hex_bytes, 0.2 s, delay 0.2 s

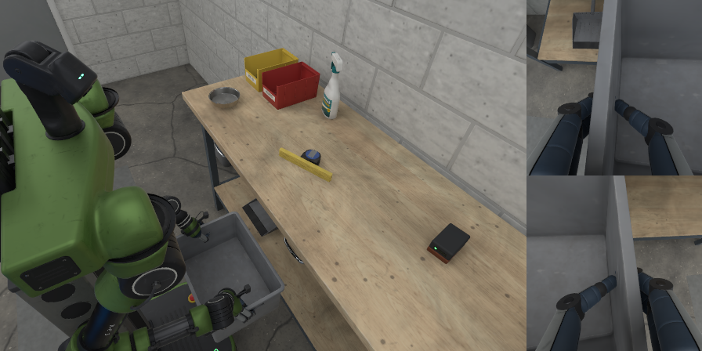R -57 1137 463, 47 87 12, 49 -14 -86, 0, tips 0 -4 143, 12 10 147, -12 9 147. L -242 1138 785, 34 88 34, 49 14 -86, 0, tips 0 7 145, 12 -7 146, -12 -6 146. Camera 1759, 0 71 71, 100 0 0

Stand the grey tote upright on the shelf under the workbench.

7997E18C1800800800FFF8008008008008008008008008007A881B8C0800800800FFD800800800800800800800800800
